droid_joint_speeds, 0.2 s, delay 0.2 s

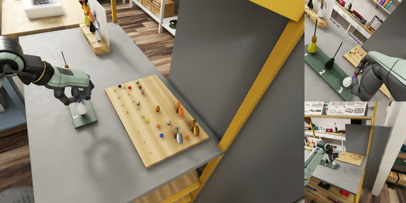R joints 12 -2 125 6 -85 -8, 531 -57 90, 2 0 -100, 100 -5 2, 2, tips 22 41 129, 24 70 130, 8 53 76, -13 51 67. Torso joints 720. Base. Camera 408 -553 570, 48 51 -72, 77 -64 6

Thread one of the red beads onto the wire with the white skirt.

[0.00, 0.00, 0.00, 0.00, 0.00, 0.00, 0.90, 0.000, -0.015, 0.000, 0.000, 0.022, 0.000, 0.000, 0.000, 0.034, 0.000, -0.010, 0.030, 0.000, 0.000, 0.000, 0.00]
